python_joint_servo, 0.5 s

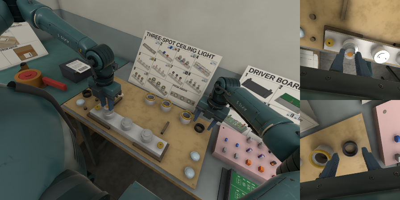R joints 90 42 -100 77 -88 80 -138, 548 -270 48, 0 0 -100, -14 -99 0, 57. L joints 107 33 -110 122 -83 73 -94, 356 95 93, 0 -1 -100, 1 -100 1, 27. Torso joints 306. Base. Camera 87 -194 512, 66 28 -70, 49 -86 13
right.servo_j([1.565, 0.729, -1.744, 1.336, -1.533, 1.400, -2.402])
right.gripper.move(0.057)
left.servo_j([1.867, 0.575, -1.923, 2.123, -1.456, 1.278, -1.642])
left.gripper.move(0.027)
torso.move(0.306)
base.move(0.000, 0.000, 0.000)

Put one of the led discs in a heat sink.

left.servo_j([1.845, 0.568, -1.938, 2.119, -1.486, 1.262, -1.633])
left.gripper.move(0.000)
